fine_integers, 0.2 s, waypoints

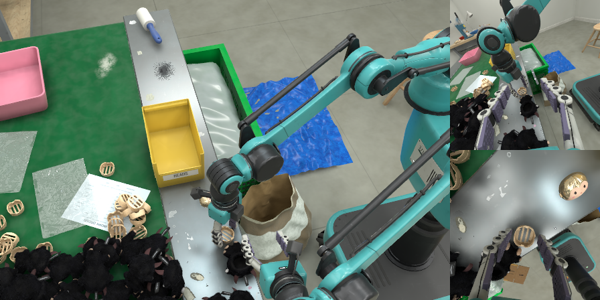R 746 39 24, 0 0 -100, -77 -64 0, 58. L 695 185 208, -2 -89 -45, -99 8 -11, 68. Camera 896 653 1132, -15 -62 -77, -97 26 -1
74629,3926,2446,28455,-13278,-25,5807,69517,18529,20823,14385,-16706,10065,6822

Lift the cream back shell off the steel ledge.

74629,3922,2457,28456,-13280,-25,1803,69523,18528,20817,14385,-16705,10063,6821
